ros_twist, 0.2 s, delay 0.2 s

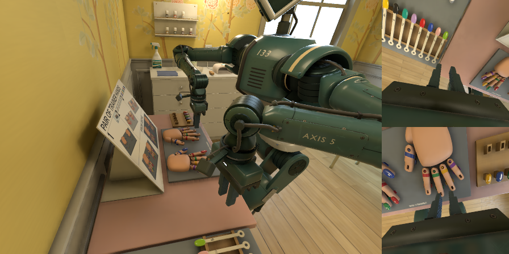R 287 -105 68, 1 0 -100, 0 -100 0, 18. L 335 365 144, 0 -1 -100, 22 -97 1, 21. Base. Camera 495 621 488, -21 -84 -50, -97 22 4

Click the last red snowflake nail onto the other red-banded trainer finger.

right_twist: {linear: {x: 0.012, y: -0.263, z: 0.002}, angular: {x: 0.00, y: 0.00, z: 0.00}}
right_gripper: {position: 0.018}
left_twist: {linear: {x: 0.000, y: 0.000, z: 0.000}, angular: {x: 0.00, y: 0.00, z: 0.00}}
left_gripper: {position: 0.021}
cmd_vel: {linear: {x: 0.000, y: 0.000}, angular: {z: 0.00}}
